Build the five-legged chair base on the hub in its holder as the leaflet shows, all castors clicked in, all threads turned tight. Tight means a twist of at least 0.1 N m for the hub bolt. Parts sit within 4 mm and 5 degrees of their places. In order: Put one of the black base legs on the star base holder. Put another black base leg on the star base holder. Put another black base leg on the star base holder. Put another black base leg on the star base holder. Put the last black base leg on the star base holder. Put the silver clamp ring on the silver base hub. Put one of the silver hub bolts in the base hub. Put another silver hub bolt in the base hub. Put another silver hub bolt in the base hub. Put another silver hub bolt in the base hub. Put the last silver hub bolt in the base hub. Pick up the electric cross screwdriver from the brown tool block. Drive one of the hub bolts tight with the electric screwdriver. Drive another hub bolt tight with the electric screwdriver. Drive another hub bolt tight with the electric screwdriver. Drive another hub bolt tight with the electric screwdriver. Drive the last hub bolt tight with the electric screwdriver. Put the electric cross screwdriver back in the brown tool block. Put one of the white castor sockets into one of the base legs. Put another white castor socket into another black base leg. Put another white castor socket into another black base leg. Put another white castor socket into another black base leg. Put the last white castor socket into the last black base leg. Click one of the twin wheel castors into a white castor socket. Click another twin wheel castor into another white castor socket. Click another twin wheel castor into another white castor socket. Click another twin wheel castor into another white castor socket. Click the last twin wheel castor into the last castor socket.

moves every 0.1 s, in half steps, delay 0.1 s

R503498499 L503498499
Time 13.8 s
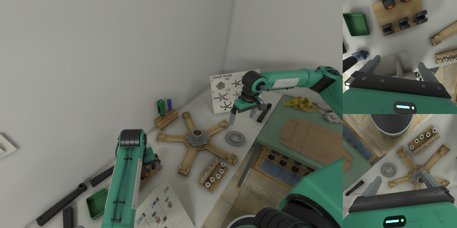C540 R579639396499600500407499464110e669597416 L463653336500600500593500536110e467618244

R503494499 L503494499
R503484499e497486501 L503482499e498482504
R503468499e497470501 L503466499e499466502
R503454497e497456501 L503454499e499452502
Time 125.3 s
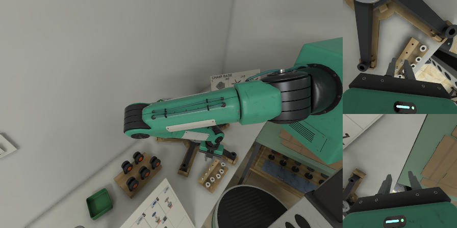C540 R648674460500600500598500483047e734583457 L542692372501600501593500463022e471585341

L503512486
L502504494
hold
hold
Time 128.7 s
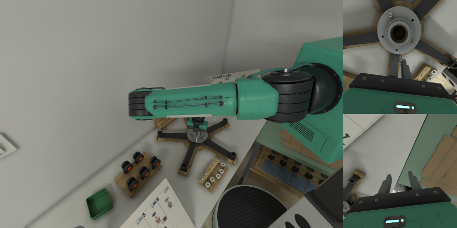C540 R648674460500600500598500483047e734583457 L528686413500600499591499459009e472580357

L496506516
hold
hold
hold
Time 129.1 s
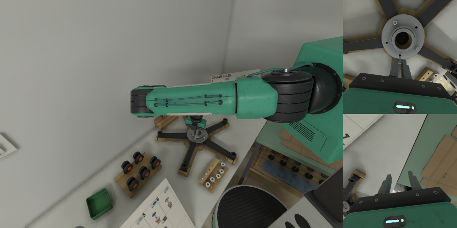C540 R648674460500600500598500483047e734583457 L527687416500600500591500459009e473580360

hold
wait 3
L502498496510500497500
L501498492519500497500
L499498491516500498500
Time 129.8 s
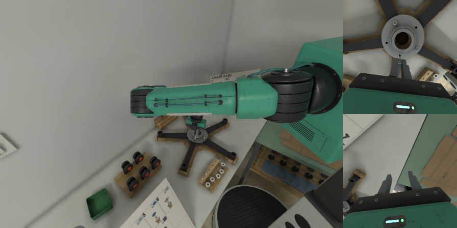C540 R648674460500600500598500483047e734583457 L527687416501600502591500459009e473580359

hold
hold
hold
hold
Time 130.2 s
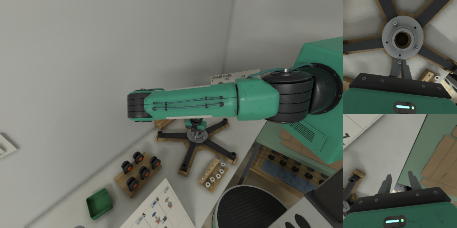C540 R648674460500600500598500483047e734583457 L527687415502600509591502459009e472580355

hold
hold
hold
hold
hold
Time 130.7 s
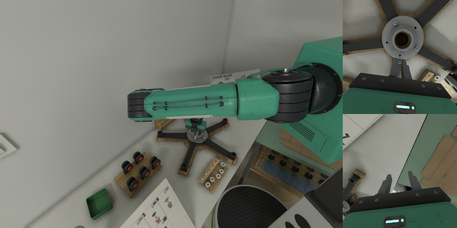C540 R648674460500600500598500483047e734583457 L527687415502600509591502459009e472580355

L501502498
L500508500
L500510500
L501510498
L501510498
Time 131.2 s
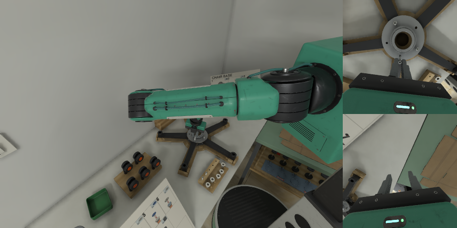C540 R648674460500600500598500483047e734583457 L526688416502600509591502459009e472581355

L501510498
L501510498
L501510498
L501512498
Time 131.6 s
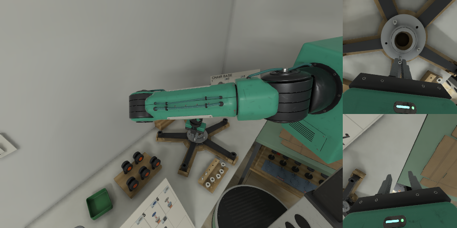C540 R648674460500600500598500483047e734583457 L526691416502600509591502459009e472582356

L501512498
L503510499
L503510499
L501510498
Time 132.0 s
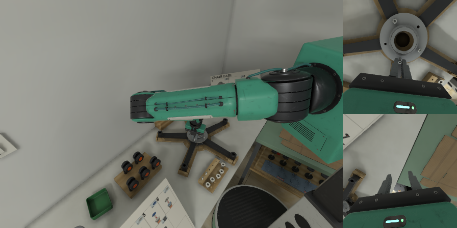C540 R648674460500600500598500483047e734583457 L526693416502600509591502459009e473583357

L501510498
L501510498
L502510496
L502506496
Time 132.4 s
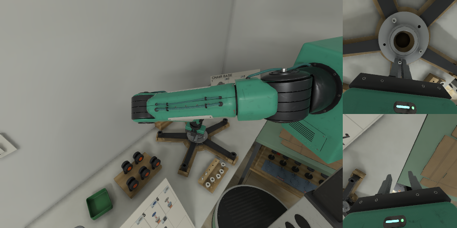C540 R648674460500600500598500483047e734583457 L526696416502600509591502459009e473585357

hold
hold
L499498497500500500514
hold
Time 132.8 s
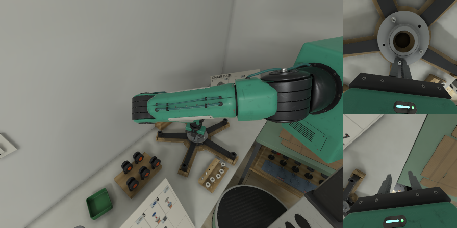C540 R648674460500600500598500483047e734583457 L527697416502600509591502459009e473585358

hold
hold
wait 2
L504484491500502500500
L506470474497506501500e491478490
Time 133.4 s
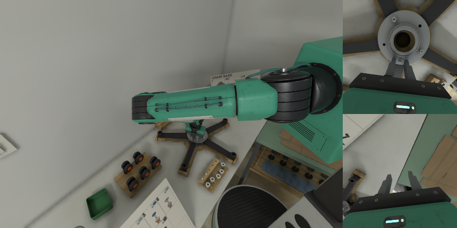C540 R648674460500600500598500483047e734583457 L526697416502600509591502459023e473585357

L512472438497520501500
L520482402496532500500
L525492374495540502500
L526494366495542502500
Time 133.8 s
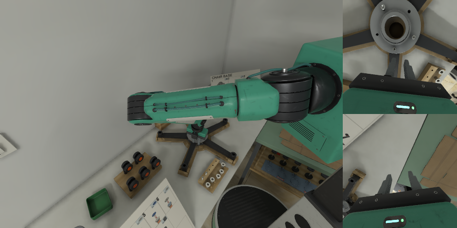C540 R648674460500600500598500483047e734583457 L528692404503600507585501448023e471581351

L527496364495544502500
L525498368494544504500
L521502383494538504500e498502445
L517506404495532502500e503510445
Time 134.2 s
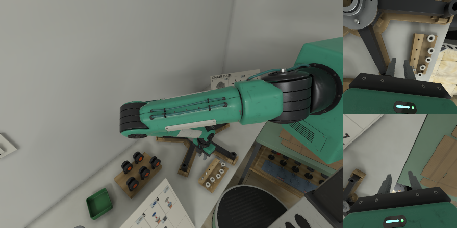C540 R648674460500600500598500483047e734583457 L533691377502600503565501424023e469580337

L513512432497522501500
L508518460499512502500
L504512484
hold
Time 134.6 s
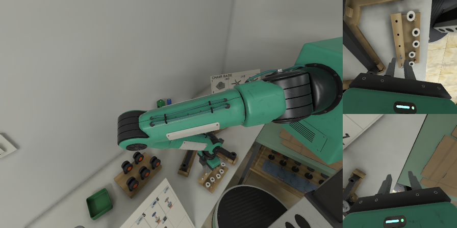C540 R648673460500600500598500483047e734583457 L536694362500600501551500414023e470582329

hold
hold
hold
L501500498
hold
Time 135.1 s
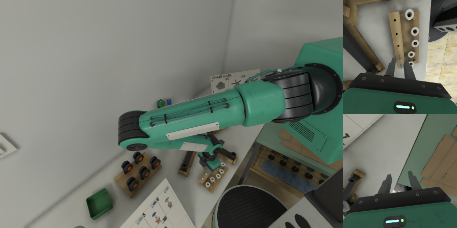C540 R648674460500600500598500483047e734583457 L536695361500600500551500414023e470582329

hold
hold
L503516499
L503532499
L503532499500502500500
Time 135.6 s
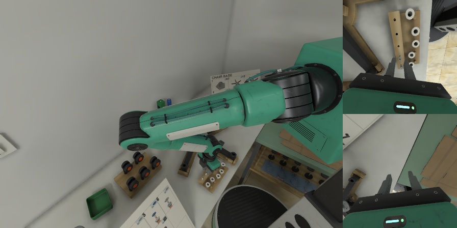C540 R648674460500600500598500483047e734583457 L536697362500600500551500414023e470583330

L501520498
L501508498
hold
hold
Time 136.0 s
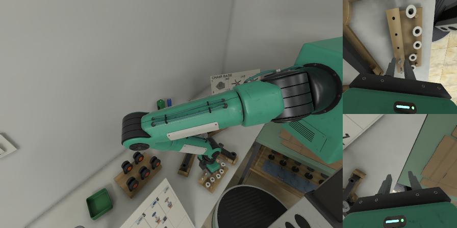C540 R648674460500600500598500483047e734583457 L536701362500600500550500414023e471586332

L501498498500500500477
hold
hold
hold
hold
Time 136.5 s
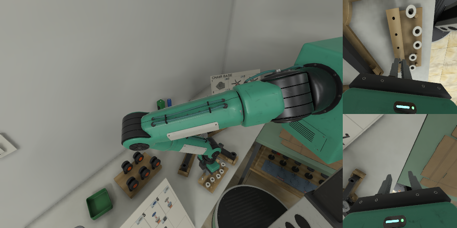C540 R648674460500600500598500483047e734583457 L536701361500600500550500414009e471586332

hold
L503474499
L502450505
L506440539
L509444579
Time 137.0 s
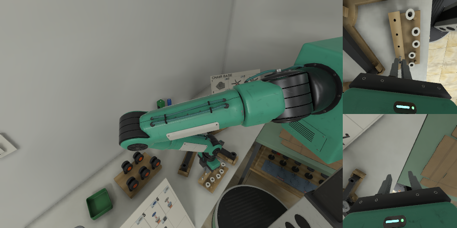C540 R648674460500600500598500483047e734583457 L536695363500600500550500414009e470584330

L511452610e500498569
L513460622e502500585
L513464624e509504590
L513466624e513500591
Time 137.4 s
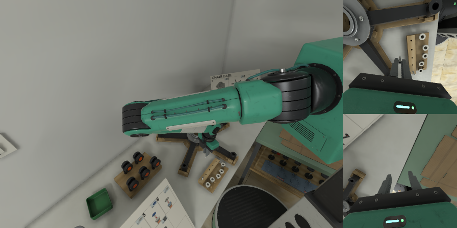C540 R648674460500600500598500483047e734583457 L538685385500600500550500414009e470582341

L514470624
L514476626
L514488626
L513498624
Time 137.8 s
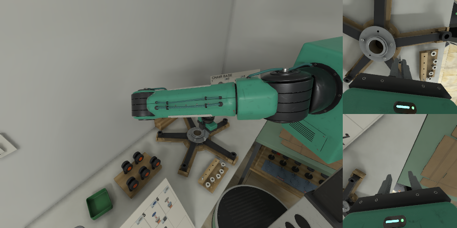C540 R648674460500600500598500483047e734583457 L541680411500600500550500414009e473583359

L510514608e535512583
L509526585e533516567
L506530554e527518545
L503528529e519518527
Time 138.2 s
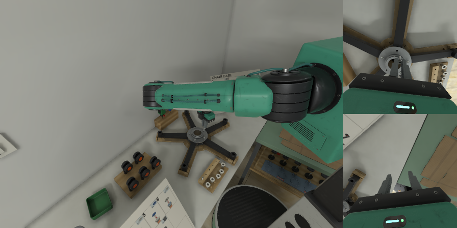C540 R648674460500600500598500483047e734583457 L543684433500600500550500413009e480585376

L501516509e508508512
hold
hold
hold
hold
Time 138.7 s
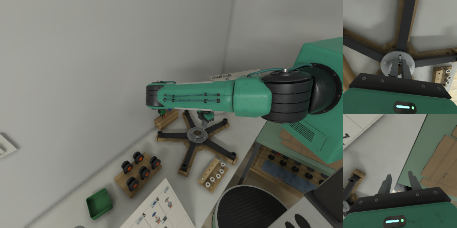C540 R648674460500600500598500483047e734583457 L543687435500600500550500414009e482587379

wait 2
L501502498
L501506498
L501510498
L503510499
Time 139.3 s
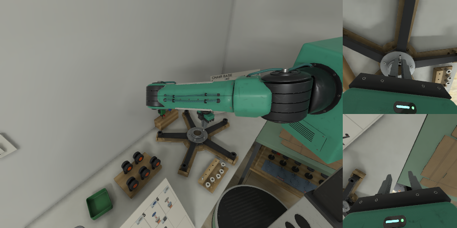C540 R648674460500600500598500483047e734583457 L543688435500600500550500414009e483587380

L503510499
L501510498
L499510497
L499510497
